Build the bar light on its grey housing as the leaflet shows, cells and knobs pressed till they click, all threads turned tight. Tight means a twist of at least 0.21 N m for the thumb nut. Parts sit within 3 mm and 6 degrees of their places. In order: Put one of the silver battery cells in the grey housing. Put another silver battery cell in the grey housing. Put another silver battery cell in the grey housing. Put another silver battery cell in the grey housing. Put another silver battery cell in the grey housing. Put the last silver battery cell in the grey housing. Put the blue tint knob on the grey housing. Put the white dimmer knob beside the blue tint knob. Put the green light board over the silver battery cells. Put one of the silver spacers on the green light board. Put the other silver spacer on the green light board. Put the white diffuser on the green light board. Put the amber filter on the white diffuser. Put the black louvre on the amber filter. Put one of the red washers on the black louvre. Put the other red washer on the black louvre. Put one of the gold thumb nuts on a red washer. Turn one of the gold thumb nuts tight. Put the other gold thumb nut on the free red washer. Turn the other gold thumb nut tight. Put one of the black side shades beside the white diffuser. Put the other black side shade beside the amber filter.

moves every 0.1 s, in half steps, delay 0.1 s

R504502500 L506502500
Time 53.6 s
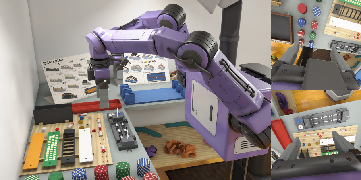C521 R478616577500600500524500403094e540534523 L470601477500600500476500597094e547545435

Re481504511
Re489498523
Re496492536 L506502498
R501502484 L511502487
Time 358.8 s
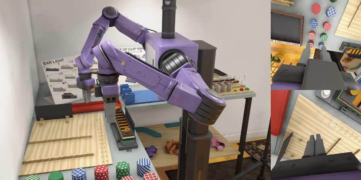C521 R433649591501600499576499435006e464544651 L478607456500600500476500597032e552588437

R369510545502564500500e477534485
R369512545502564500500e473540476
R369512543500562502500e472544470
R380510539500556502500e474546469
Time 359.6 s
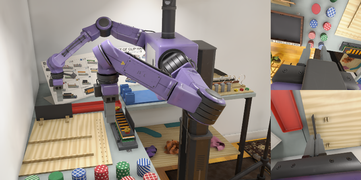C521 R394653603500600499521499402006e457558644 L478607456500600500476500597032e552588437

hold
hold
hold
R500500500500500500519
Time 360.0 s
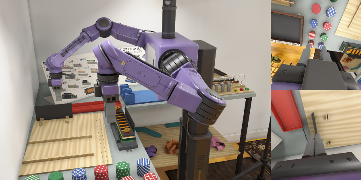C521 R393653604500600500520500402006e456558643 L478607456500600500476500597032e552588437

hold
hold
hold
R500502500
R500518498
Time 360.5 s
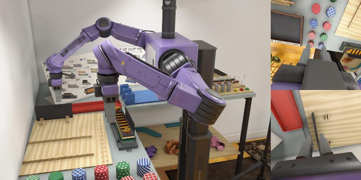C521 R393653604500600500519500402025e456558643 L478607456500600500476500597032e552588437

R500536498502500500500
R500550498
R500552500
R500544500
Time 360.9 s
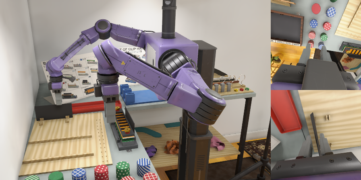C521 R393659603500600500519500402025e455562641 L478607456500600500476500597032e552588437

R500532500
R500518500
hold
hold
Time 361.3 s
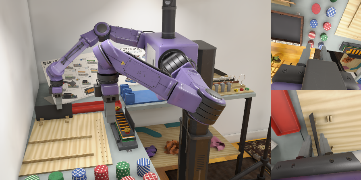C521 R393664603500600500520500402025e454564640 L478607456500600500476500597032e552588437

hold
R500498502500500500475
hold
hold
R502500500
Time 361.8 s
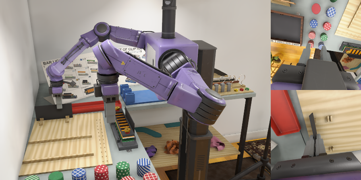C521 R393664603500600500520500402002e454564641 L478607456500600500476500597032e552588437

R500496500
R500482500
R502462498500498500500
R514446493500492500500
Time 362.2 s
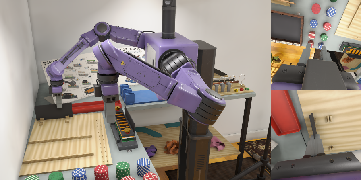C521 R393662603500600500520500402002e454564641 L478607456500600500476500597032e552588437

R533442484500480500500e517456523
R564450469500462498500
R591462457502446498500
R609476448502434498500
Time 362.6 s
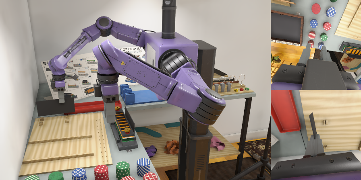C521 R400653600500600500532501405002e457557644 L478607456500600500476500597032e552588437

R619486442502428500500e521458513
R623490441502426498500e518466509
R625492441502426498500e514472503
R625492441502426498500e510474493
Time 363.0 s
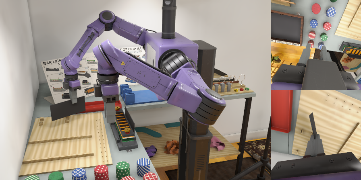C521 R422651590499600502571502430002e461548646 L478607456500600500476500597032e552588437

R625492441502424498500e509478484
R625492441504424498500e505480478
R625492441504426498500e504484472
R625492441504426498500
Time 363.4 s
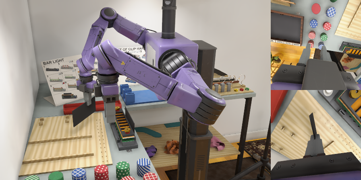C521 R440649581499600503592503462002e462545644 L478607456500600500476500597032e552588437

R623494441502426496500
R619498444502428496500
R611508448502434496500e493504446
R588524459502448496500
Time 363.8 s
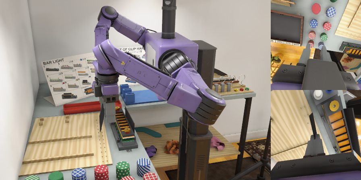C521 R461649571498600505600502504002e462543637 L478607456500600500476500597032e552588437

R560534471500464498500
R531530486
hold
hold
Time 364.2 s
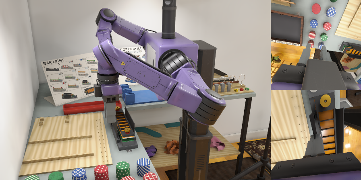C521 R471653567498600505597500524002e461545628 L478607456500600500476500597032e552588437

hold
R500500500500500500500
hold
R500502500
R500506500
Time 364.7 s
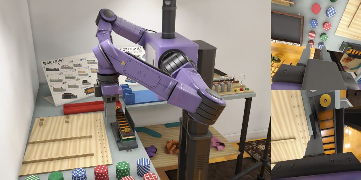C521 R471654567498600505597500524002e460546628 L478607456500600500476500597032e552588437

R500508500
R502506500
R504504500
R506502500
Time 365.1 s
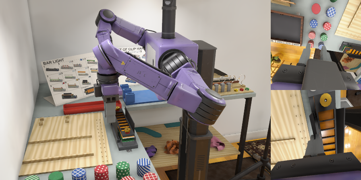C521 R471655567498600505597500524002e460546627 L478607456500600500476500597032e552588437

R506502502
R506502502
hold
hold
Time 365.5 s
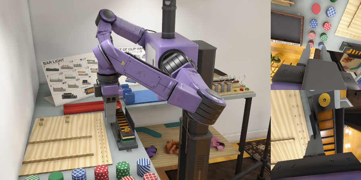C521 R472655567498600505597501524002e460546627 L478607456500600500476500597032e552588437

R500502500500498498500
R498502500
R496502500
hold
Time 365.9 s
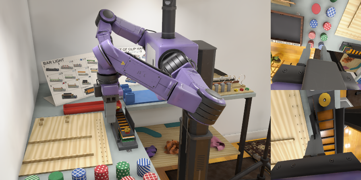C521 R471656567499600505597500524002e460546627 L478607456500600500476500597032e552588437

hold
hold
R498504496
R498506494500498500500
R500510492
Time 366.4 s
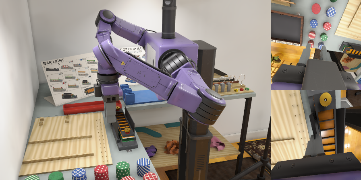C521 R471656567499600505597500524002e460547627 L478607456500600500476500597032e552588437

R500510494
R502508496
R502504500500502500500
R504504500498504500500
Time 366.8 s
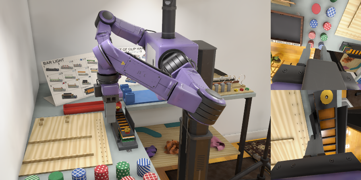C521 R471657566499600506597500525002e460548625 L478607456500600500476500597032e552588437

R506504500498504500500
R506504500498504500500
R506504502498504498500
R504504500
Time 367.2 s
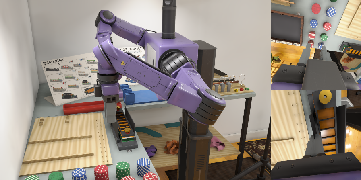C521 R472658566498600505597501523002e460547624 L478607456500600500476500597032e552588437

R500502498498500498500
R500502500e494510508
R498502502498498500500
R498502502
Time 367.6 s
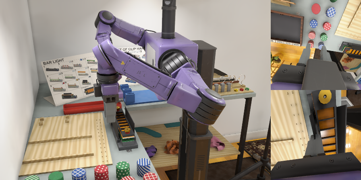C521 R472658566499600505597500523002e460548625 L478607456500600500476500597032e552588437

R498502502498498500500
hold
hold
hold
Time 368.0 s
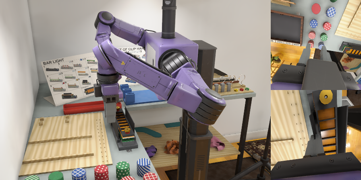C521 R471658566499600504597500524002e459549626 L478607456500600500476500597032e552588437

R500504502496500500500
R498510504494500498500
R498514506492500498500
R498512506
R500508504496500500500
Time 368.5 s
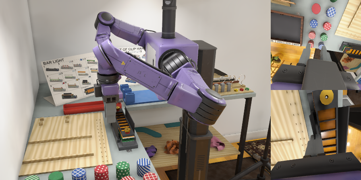C521 R471660566500600501597500524002e458550628 L478607456500600500476500597032e552588437

R500502502
R500500500
hold
hold
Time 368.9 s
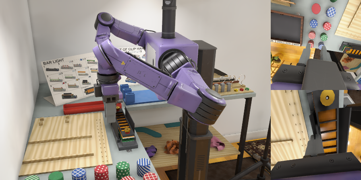C521 R471661567500600500597500524002e458550629 L478607456500600500476500597032e552588437

R500500500500500500510
R500500500500500500506
hold
hold
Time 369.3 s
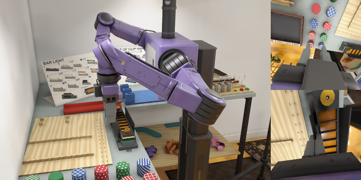C521 R471661567500600500597500524006e458550629 L478607456500600500476500597032e552588437

R500498500
R500490500
R500478500
R500460500
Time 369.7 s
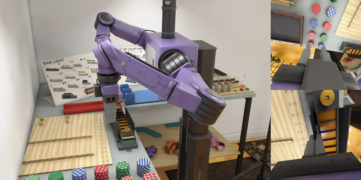C521 R471660567500600500597500524006e458550629 L478607456500600500476500597032e552588437

R500448500
R502456502
hold
hold
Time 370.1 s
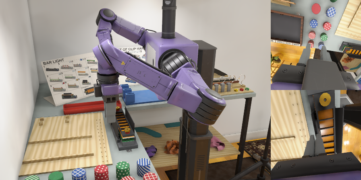C521 R471653567500600500597500524006e460546632 L478607456500600500476500597032e552588437

hold
hold
hold
R496480500500500500540e501498512
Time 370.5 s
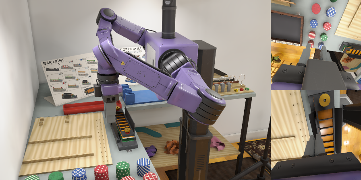C521 R471652567500600500597500524006e461545632 L478607456500600500476500597032e552588437

R490460497500500500540
R478436495500500500540
R468422492500500500526
R455418489
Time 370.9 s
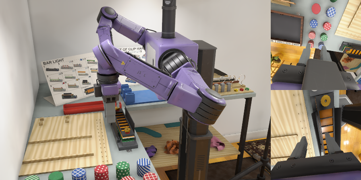C521 R469645566500600500597500524068e462543635 L478607456500600500476500597032e552587437

R443420487e513486525
R441434485e507496516
R445446487
R462468492
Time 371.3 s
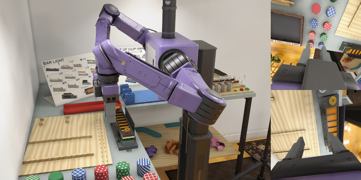C521 R459632564500600500597500524071e464540639 L478607456500600500476500597032e552588437

hold
hold
hold
R500500500
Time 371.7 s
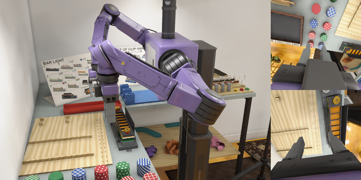C521 R457630563500600500597500524071e465540639 L478607456500600500476500597032e552588437

hold
hold
hold
hold
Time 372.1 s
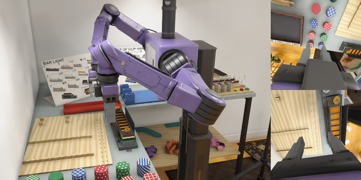C521 R456630563500600500597500524071e465540639 L478607456500600500476500597032e552588437

hold
hold
hold
hold
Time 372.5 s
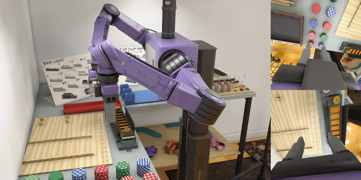C521 R456630563500600500597500524071e465540639 L478607456500600500476500597032e552588437

done
